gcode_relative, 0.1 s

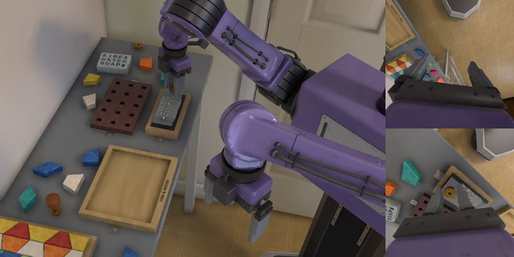R 106 -575 64, 0 1 -100, 11 99 1, 36. L 419 -68 279, 0 0 -100, 0 100 0, 94. Camera 821 213 973, -50 -49 -71, -73 68 5

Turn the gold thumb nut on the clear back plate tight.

T1 G91 G1 X0.0 Y0.0 Z0.0 A0.2 B0.1 C11.5 S35.5
